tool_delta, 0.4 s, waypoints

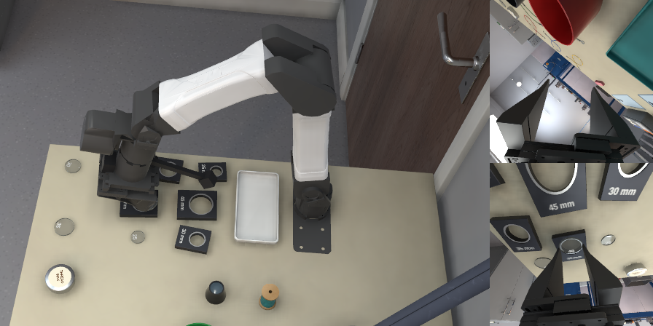R -81 1145 677, -24 97 -1, 5 0 -100, 39. L -25 1056 52, -75 49 45, -16 52 -84, 75. Camera 1951, 7 83 55, 100 -9 0

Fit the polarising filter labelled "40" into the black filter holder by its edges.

R498500503500500500497
